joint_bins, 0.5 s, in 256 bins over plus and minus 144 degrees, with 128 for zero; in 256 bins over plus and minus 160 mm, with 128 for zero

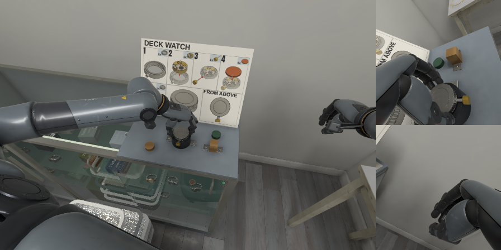R joints 108 84 -114 114 -126 37 -109, 586 -213 181, 22 1 -98, 97 8 22, 8, tips 17 34 123, 25 59 124, 6 59 125, -14 59 121. L joints 21 76 -40 124 73 -44 -5, 498 204 61, 0 -1 -100, -61 79 -1, 54, tips 17 -8 124, 26 -78 125, 6 -79 125, -13 -40 66. Torso joints 853. Base. Head 22 50. Camera 121 28 591, 60 24 -77, 37 -93 0

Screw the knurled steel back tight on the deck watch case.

128 128 128 128 128 128 128 23 128 128 128 128 128 128 128 128 128 128 128 128 141 116 127 109 155 97 72 94 130 107 125 127 136 126 128 139 125 128 128 126 128 128 128 128 128 128
